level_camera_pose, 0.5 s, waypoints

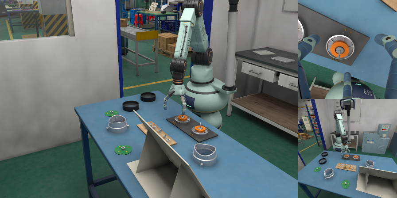R 160 648 1383, 0 100 0, -43 0 90, 115, tips 0 -65 147, 57 32 147, -56 33 147. Base. Camera 749, 0 39 92, 100 0 0
R540662596500600500457500590115t500500500i500500500m500500500 B500500500

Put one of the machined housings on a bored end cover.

R491660585501600499469501595115t500499500
